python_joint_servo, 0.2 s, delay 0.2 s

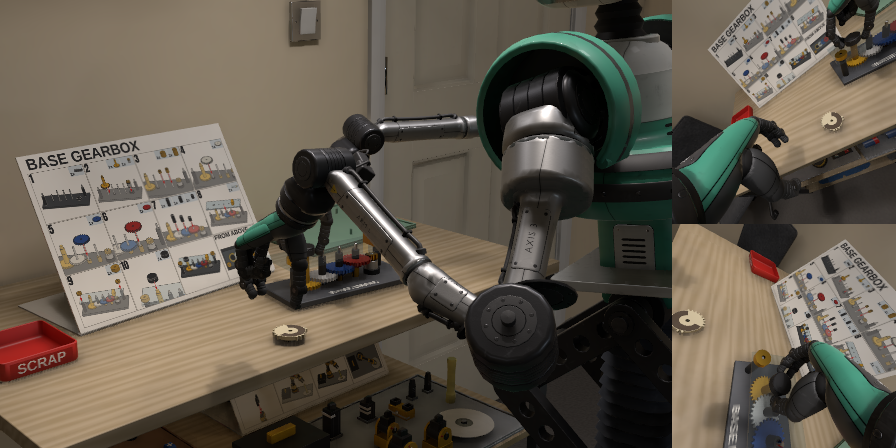R joints 75 20 -78 86 54 -57 25, 552 70 86, 0 0 -100, 74 68 0, 33, tips 14 22 124, 24 70 125, 5 69 124, -10 43 56, -22 41 51. L joints -15 40 28 137 46 -82 10, 384 344 122, -1 1 -100, -100 7 2, 58, tips 15 -12 124, 24 -85 126, 6 -85 125, -10 -40 65, -21 -39 59. Torso joints 232. Base. Camera -414 1284 580, 57 -77 -28, -80 -59 0
right.servo_j([1.307, 0.348, -1.367, 1.497, 0.938, -1.000, 0.432])
right.gripper.move(0.033)
right.move_thumb(0.014, 0.022, 0.124)
right.move_index(0.024, 0.070, 0.125)
right.move_middle(0.005, 0.069, 0.124)
right.move_ring(-0.010, 0.043, 0.056)
right.move_little(-0.022, 0.041, 0.051)
left.servo_j([-0.262, 0.698, 0.482, 2.395, 0.804, -1.439, 0.170])
left.gripper.move(0.058)
left.move_thumb(0.015, -0.012, 0.124)
left.move_index(0.024, -0.085, 0.126)
left.move_middle(0.006, -0.085, 0.125)
left.move_ring(-0.010, -0.040, 0.065)
left.move_little(-0.021, -0.039, 0.059)
torso.move(0.232)
base.move(0.000, 0.000, 0.000)

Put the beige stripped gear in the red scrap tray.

right.servo_j([1.343, 0.360, -1.342, 1.539, 0.961, -1.056, 0.450])
right.gripper.move(0.046)
right.move_thumb(0.015, 0.017, 0.124)
right.move_index(0.024, 0.077, 0.125)
right.move_middle(0.006, 0.077, 0.125)
right.move_ring(-0.010, 0.041, 0.064)
right.move_little(-0.021, 0.040, 0.057)
left.servo_j([-0.026, 0.703, 0.045, 2.294, 0.572, -1.365, 0.313])
left.gripper.move(0.062)
left.move_thumb(0.015, -0.008, 0.124)
left.move_index(0.024, -0.086, 0.126)
left.move_middle(0.007, -0.085, 0.125)
left.move_ring(-0.010, -0.040, 0.066)
left.move_little(-0.021, -0.039, 0.060)
